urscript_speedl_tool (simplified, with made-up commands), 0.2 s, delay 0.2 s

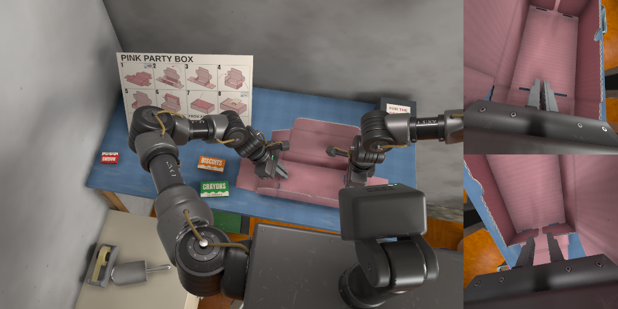R 327 1125 483, 0 100 0, 21 0 98, 25. L 133 1176 533, 58 81 -13, -24 1 -97, 6. Base. Camera 1194, -3 89 46, 100 3 0

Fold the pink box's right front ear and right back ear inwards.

right: speedl(in_tool([0.002, 0.001, 0.020, 0.00, 0.00, 0.00]), a=5)
right: rq_move(192)
left: speedl(in_tool([0.000, 0.000, 0.000, 0.00, 0.00, 0.00]), a=5)
left: rq_move(236)
set_base([0.000, 0.000, 0.00])
